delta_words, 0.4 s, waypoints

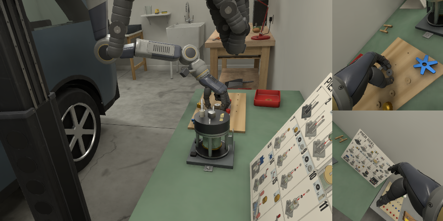R 2 40 252, 0 100 0, 100 0 -8, 96, tips 15 -12 123, 21 106 124, 4 106 125, -13 107 122, -28 104 102. L 160 410 870, 0 100 0, -88 0 47, 28, tips 15 -25 125, 24 -69 126, 6 -68 125, -10 -40 66, -21 -39 60. Base. Camera 1288, -3 42 91, 100 8 0

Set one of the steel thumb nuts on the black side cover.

R near 1 tipaway 0 L right 0 cw 1 close 11t500494499i500507499m500505500r500500500l500500499 B500500500
